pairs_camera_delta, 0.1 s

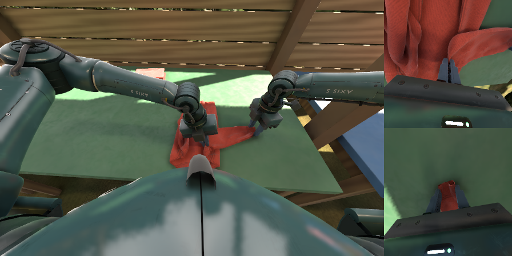R 254 5 524, 0 61 79, 21 77 -60, 33. L 49 54 473, 29 61 73, 96 -14 -26, 4. Base. Head 3 52. Camera 435, 0 -62 -78

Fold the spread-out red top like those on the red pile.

R: position x=+0 y=+1 z=+1 rotation rx=+0.1 ry=+0.0 rz=+0.0 | L: grip=-3 | base forward=+0 left=+0 turn_left=+0.0
